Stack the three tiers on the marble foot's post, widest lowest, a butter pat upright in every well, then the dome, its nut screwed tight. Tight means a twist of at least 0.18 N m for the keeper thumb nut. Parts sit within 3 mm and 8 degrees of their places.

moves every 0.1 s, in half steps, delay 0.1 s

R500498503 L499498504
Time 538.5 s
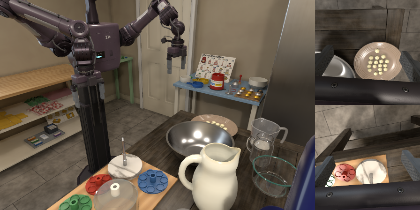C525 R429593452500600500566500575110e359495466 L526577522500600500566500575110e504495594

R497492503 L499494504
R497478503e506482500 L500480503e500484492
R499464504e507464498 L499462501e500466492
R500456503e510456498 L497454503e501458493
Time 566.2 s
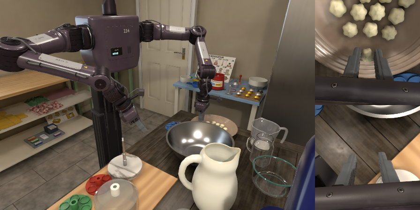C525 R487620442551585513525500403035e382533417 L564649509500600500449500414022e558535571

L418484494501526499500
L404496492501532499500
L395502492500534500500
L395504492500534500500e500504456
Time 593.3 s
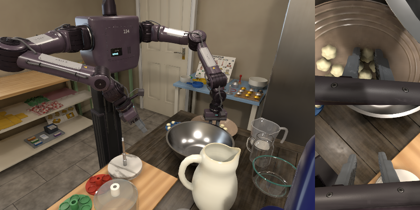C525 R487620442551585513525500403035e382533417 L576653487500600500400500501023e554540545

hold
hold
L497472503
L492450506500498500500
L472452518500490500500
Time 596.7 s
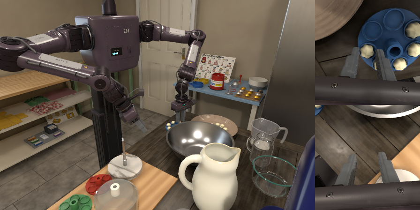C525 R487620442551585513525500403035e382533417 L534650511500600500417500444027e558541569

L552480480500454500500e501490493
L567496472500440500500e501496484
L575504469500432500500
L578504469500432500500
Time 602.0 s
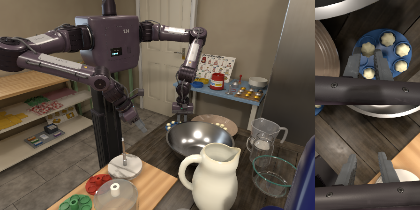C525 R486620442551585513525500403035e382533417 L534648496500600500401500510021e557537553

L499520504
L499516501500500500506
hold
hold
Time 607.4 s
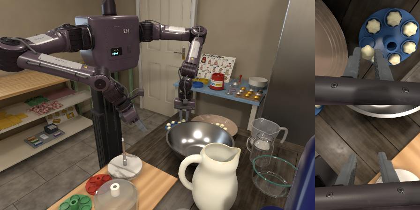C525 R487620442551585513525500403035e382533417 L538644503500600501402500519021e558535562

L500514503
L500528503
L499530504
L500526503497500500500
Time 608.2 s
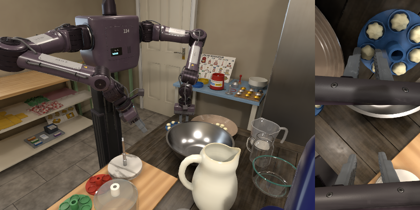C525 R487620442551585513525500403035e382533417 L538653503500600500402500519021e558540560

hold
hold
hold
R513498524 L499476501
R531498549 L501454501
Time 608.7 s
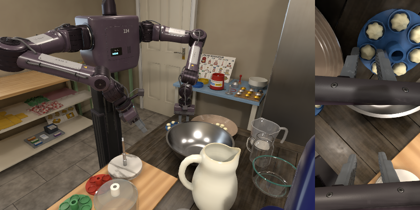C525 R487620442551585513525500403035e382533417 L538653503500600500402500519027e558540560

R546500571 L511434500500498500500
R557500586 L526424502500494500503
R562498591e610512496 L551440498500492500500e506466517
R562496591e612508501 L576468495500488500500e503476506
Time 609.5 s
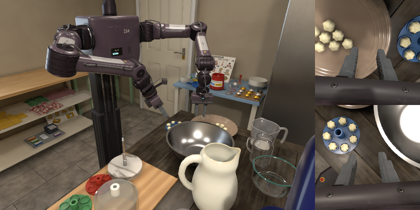C525 R511620477551585513525500403035e423538418 L560636501500600500400500507030e559530566

R557510589 L590500491500484497500
R551526583 L583500493500486497500
R540554565 L563500494500490500500
R528576546 L541498494500494500500
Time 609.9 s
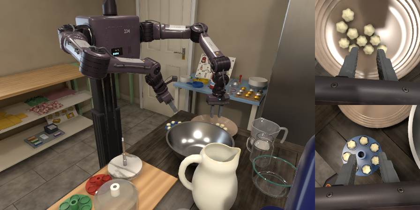C525 R525624498551585513525500403035e445543429 L583636499500600500400500495030e558531561

R512572522 L517498497
R500554506
R496528499 L496496502
hold
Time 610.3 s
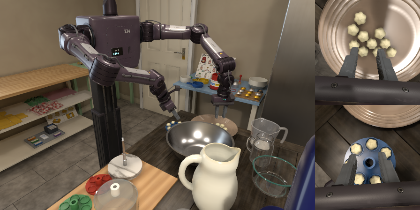C525 R529639503551585513525500403035e451552436 L587637499500600500400500493030e558532558

hold
hold
R496516499500502500500
R496532499
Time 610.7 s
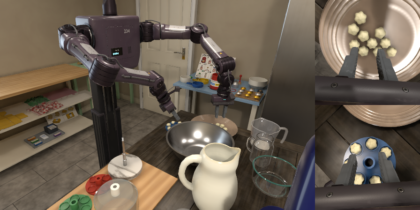C525 R529639503551585513525500403035e450553436 L587636499500600500400500493030e558532559

R497536500
R499532499
R496528502
R497520500
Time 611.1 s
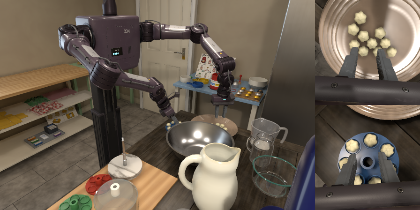C525 R529647503551585512524500403035e450557438 L587636499500600500400500493030e558532559

R496512499
hold
R497498500
R497498500501500499485
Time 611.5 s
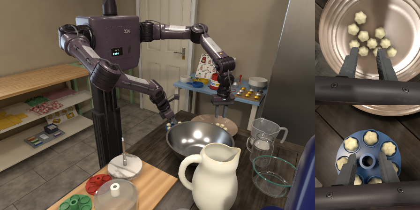C525 R528650503551585512524500403035e450558438 L587636499500600500400500493030e558532559

hold
R497500500500500500500
hold
hold
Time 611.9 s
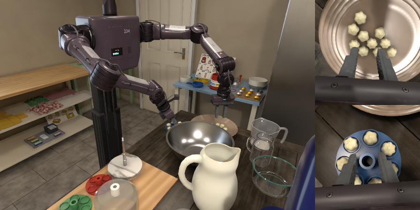C525 R528650503552585513524500403027e450558438 L587636499500600500400500493030e558532559

hold
hold
R497498500500500500494
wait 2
R497484500
R497466500
R497450500
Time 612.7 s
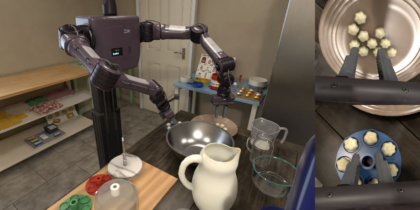C525 R528649503551585513524500403024e450558438 L587636499500600500400500493030e558532559

R496436499
R494420495
R490412490500498500500e495452479
R485410483500496500500e489444473
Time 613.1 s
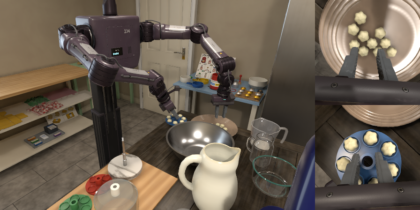C525 R528638502552585513524500403024e449551434 L587636499500600500400500493030e558532559

R478410474500496500500e478448471
R469418463500494500500
R462428453500492500500
R456440442500490500500
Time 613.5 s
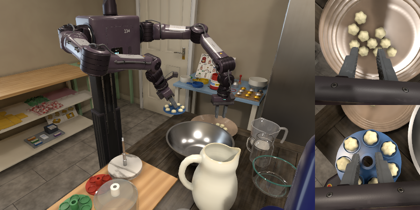C525 R524616496551585515528500404024e444540427 L587636499500600500400500493030e558532559

R450454434500490500500
R447468431500490500500
R444480428500488500500
R442488427500488500500
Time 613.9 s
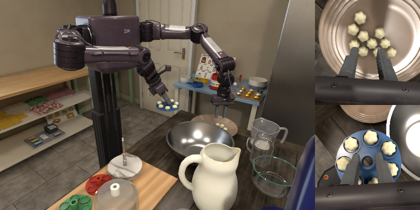C525 R514606482550585518535500406024e426533418 L587636499500600500400500493030e558532559

R442496424500488500500
R442500424500488500500
R442500427500488500500
R442500427500488500500e417488504
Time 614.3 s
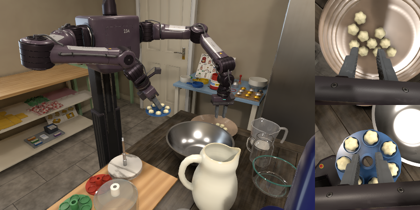C525 R501604465548585523543500410024e403532414 L587636499500600500400500493030e558532559

R444502425500488500500
R444502425500488500500
R442502427500490500500
R442500427499490501500
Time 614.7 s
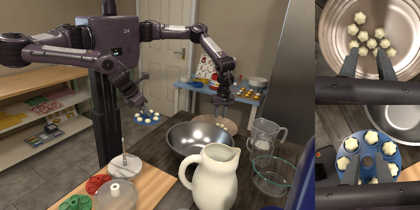C525 R489605448546584528552500414024e385530417 L587636499500600500400500493030e558532559

R444500425499488501500
R445502427500488500500
R448502432500490500500
R456500445500490500500
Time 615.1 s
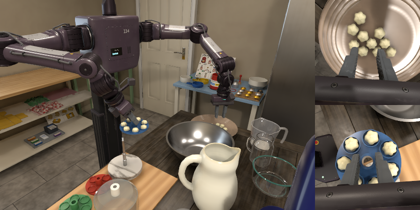C525 R476606431543585531559500419024e373530420 L587636499500600500400500493030e558532559

R465498456500492500500
R473500467499496501500
R482500481499496501500
R491498492
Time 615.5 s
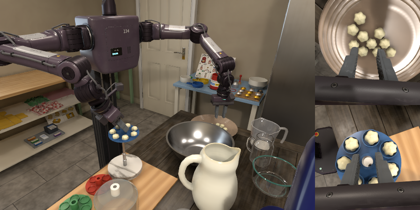C525 R468606420541585534564500423024e370530422 L586636498500600500400500493030e558532559

hold
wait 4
R499498504
hold
hold
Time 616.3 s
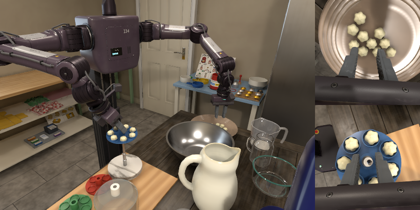C525 R468606419541585534565500424024e370530422 L587636498500600500400500493030e558532559

R500508503
R501516501
R500520500
R499522501500502500500
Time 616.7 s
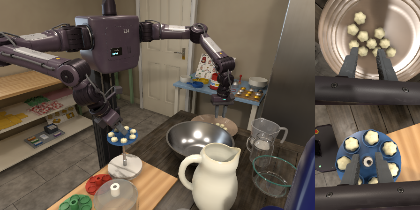C525 R468609419541585534565500424024e371530422 L587636499500600500400500493030e558532559

R497522503e510498495
R499524501
R499532501
R499542504
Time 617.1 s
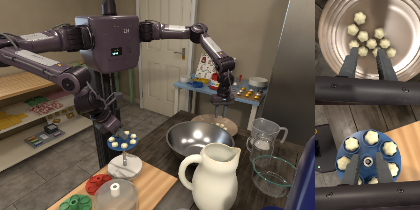C525 R468615419541585534564500423024e372531421 L586636499500600500400500493030e558532559

R500550503
R499556501
R499556501
R499552501
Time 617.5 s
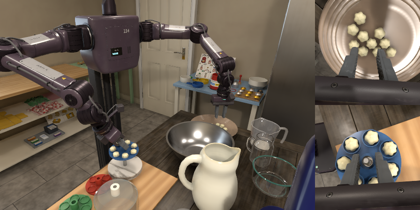C525 R468625419541585534564500423024e375534420 L587636498500600500400500493030e558532559

R497542503
R497532503
R497526503
R499522501
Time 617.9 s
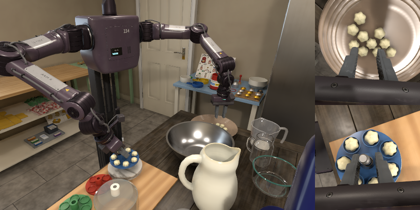C525 R468636419541585534564500423024e378537419 L587636498500600500400500493030e558532559

R500522503
R499522501
R499520501
R499516501500500500511
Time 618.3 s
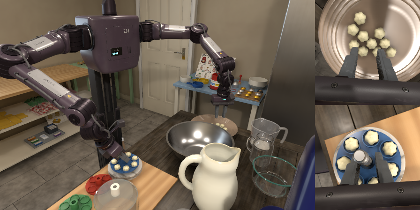C525 R468642419541585534564500423024e380539418 L587636498500600500400500493030e558532559

R497510503
hold
hold
hold
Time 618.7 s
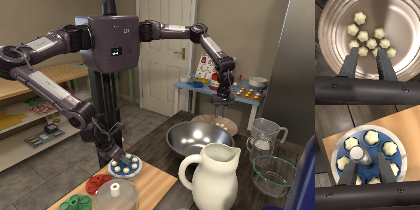C525 R468644419541585534564500423035e381540418 L586636498500600500400500493030e558532559

hold
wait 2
R491480495
R481460485
R468440476
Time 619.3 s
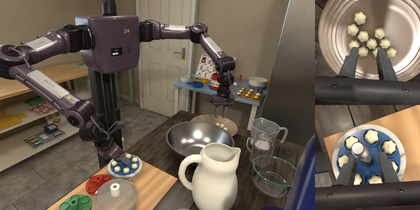C525 R467641418541585534564500423035e380540419 L587636498500600500400500493030e558532559

R459430465500502500500
R452436449500508500500
R447454437500514500500
R445474427500522500500
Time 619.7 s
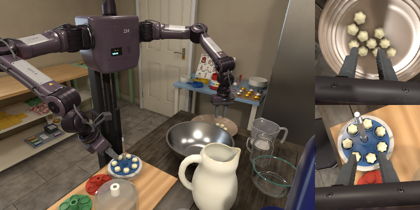C525 R457627408542585532560500420035e370534422 L586636499500600500400500493030e558532559

R446490420500524500500
R446498417500526500500
R446498417500526500500
R444500417500526500500
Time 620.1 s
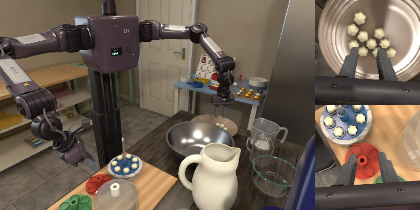C525 R445625389548585523544500410035e365534425 L586636498500600500400500493030e558532559

R445506421500526500500e510496493
R455526436500522500500
R469544451499516501500
R482550475499510501500
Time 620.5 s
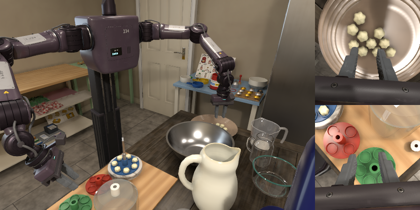C525 R434630373551584515527501404035e366533424 L586636498500600500400500493030e558532559

R496540493 L500500503
R499520501
R499504504
hold
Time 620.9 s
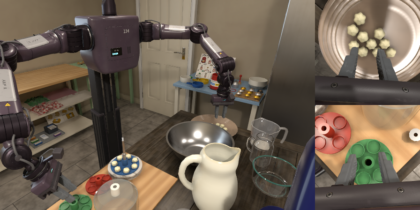C525 R433637370552585513525500403035e369536422 L586636498500600500400500493030e558532559

hold
hold
hold
R500514503
R500530503
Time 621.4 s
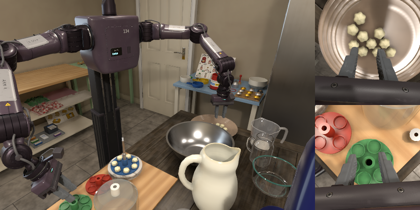C525 R433637370551585513525500403035e369536423 L586636498500600500400500493030e558532559

R499534501
R499532501
R500528503
R499522504
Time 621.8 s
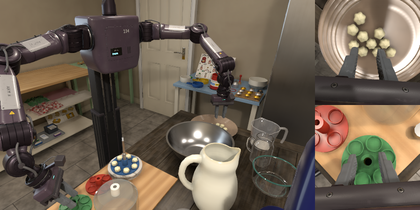C525 R433645370551585513525500403035e372540421 L586636498500600500400500493030e558532559

R500510503
hold
hold
R499498504500500500485
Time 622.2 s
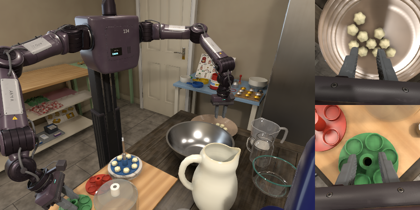C525 R433648370551585513525500403035e374541421 L586636498500600500400500493030e558532559

hold
R499500501
hold
hold
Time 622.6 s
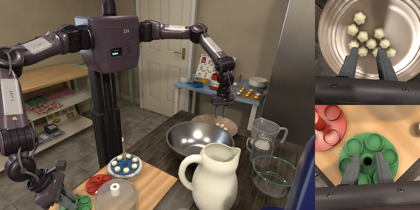C525 R433648370552585513525500403024e374541421 L586636498500600500400500493030e558532559

hold
R500498503500500500494
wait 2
R500474503
R500444503
R502414507
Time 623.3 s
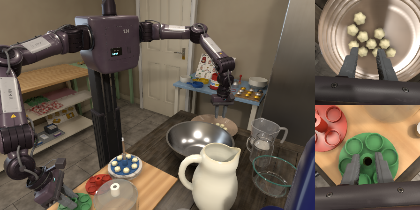C525 R433644370551585513524500403024e373540421 L586636498500600500400500493030e558532559

R506394514500500500500
R515386525
R525390537
R537404554
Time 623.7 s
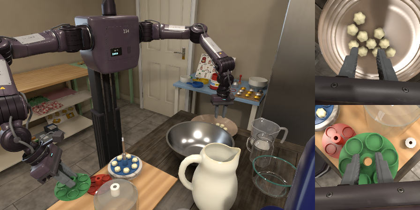C525 R435622373551585513524500403024e364533425 L586636498500600500400500493030e558532559

R549418568
R558438579
R562458589
R565476594
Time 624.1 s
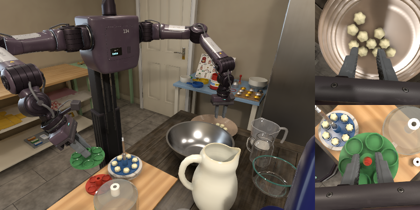C525 R446606389551585513524500403024e357531430 L586636498500600500400500493030e558532559

R568488597
R568494597
R567498595
R567500595e533494476
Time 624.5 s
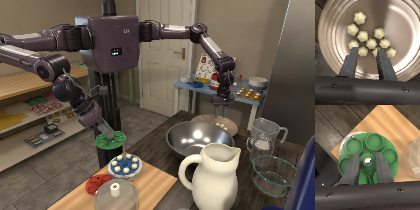C525 R461604409551585513524500403024e357531430 L586636498500600500400500493030e558532558

R567500598e543492469
R565498597e554494466
R565498597e567498464
R567498595e581496461 Le498500493
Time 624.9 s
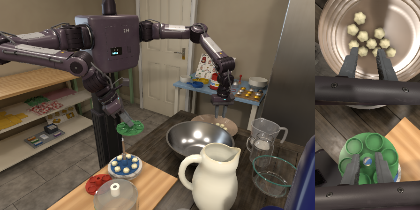C525 R477604431551585513524500403024e366530424 L586636498500600500400500493030e558532558

R567500595e592498463
R565498594e605498467
R565500594
R565498594
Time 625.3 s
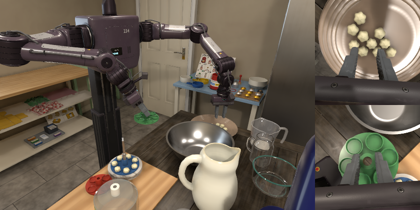C525 R492605452551585513524500403024e385529416 L587636499500600500400500493030e558531558

R565498594
R564500596e630500504
R564504596
R565512594
